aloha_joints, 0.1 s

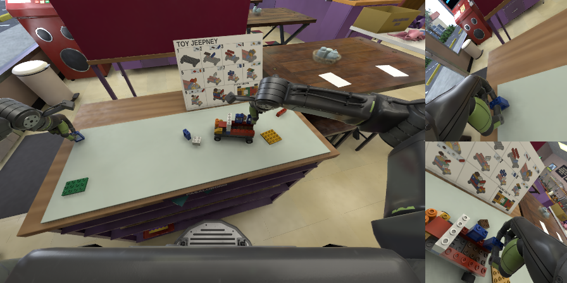R joints 90 42 -90 112 50 -86 77, 519 -159 81, 3 -10 -99, 99 -11 4, 3, tips 18 34 105, 19 58 107, 6 46 62, -10 43 56, -22 42 51. L joints 94 85 -102 94 60 -58 55, 469 561 35, 0 0 -100, -81 -59 0, 4, tips 18 -33 106, 18 -60 108, 6 -44 66, -10 -41 59, -21 -41 54. Torso joints 275. Base. Head 0 52. Camera 95 2 476, 62 0 -79, 0 -100 0
[1.642, 1.488, -1.781, 1.639, 1.042, -1.006, 0.964, 0.04, 0.018, -0.033, 0.106, 0.018, -0.060, 0.108, 0.006, -0.044, 0.066, -0.010, -0.041, 0.059, -0.021, -0.041, 0.054, 1.569, 0.725, -1.570, 1.956, 0.879, -1.497, 1.336, 0.03, 0.018, 0.034, 0.105, 0.019, 0.058, 0.107, 0.006, 0.046, 0.062, -0.010, 0.043, 0.056, -0.022, 0.042, 0.051, 0.275, 0.000, 0.000, 0.000, 0.000, 0.908]

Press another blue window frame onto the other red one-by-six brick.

[1.644, 1.487, -1.777, 1.639, 1.045, -1.012, 0.961, 0.03, 0.018, -0.034, 0.106, 0.018, -0.058, 0.107, 0.006, -0.044, 0.070, -0.010, -0.041, 0.061, -0.021, -0.040, 0.056, 1.562, 0.724, -1.577, 1.955, 0.876, -1.495, 1.337, 0.00, 0.018, 0.040, 0.103, 0.020, 0.050, 0.104, 0.006, 0.046, 0.062, -0.010, 0.043, 0.057, -0.021, 0.042, 0.051, 0.275, 0.000, 0.000, 0.000, 0.000, 0.908]
